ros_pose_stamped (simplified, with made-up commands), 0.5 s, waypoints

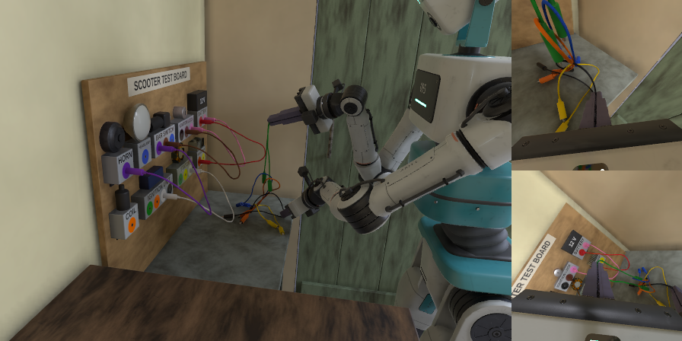R 504 -208 1094, 84 -42 -34, -48 -30 -82, 2. L 455 -272 764, 49 -61 -62, -62 -74 24, 2. Base. Camera 372 908 1320, 15 -93 -33, -98 -17 3
right_pose: {position: {x: 0.5040, y: -0.2083, z: 1.0938}, orientation: {x: -0.590, y: 0.565, z: -0.551, w: 0.169}}
right_gripper: {position: 0.0019}
left_pose: {position: {x: 0.4551, y: -0.2722, z: 0.7638}, orientation: {x: 0.863, y: -0.260, z: 0.357, w: 0.247}}
left_gripper: {position: 0.0018}
base: {forward: 0.0000, left: 0.0000, turn_left: 0.000}

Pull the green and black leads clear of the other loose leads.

right_pose: {position: {x: 0.5040, y: -0.2083, z: 1.0939}, orientation: {x: -0.590, y: 0.565, z: -0.551, w: 0.169}}
right_gripper: {position: 0.0000}
left_pose: {position: {x: 0.4551, y: -0.2722, z: 0.7637}, orientation: {x: 0.863, y: -0.259, z: 0.358, w: 0.246}}
left_gripper: {position: 0.0278}
base: {forward: 0.0002, left: 0.0000, turn_left: 0.000}
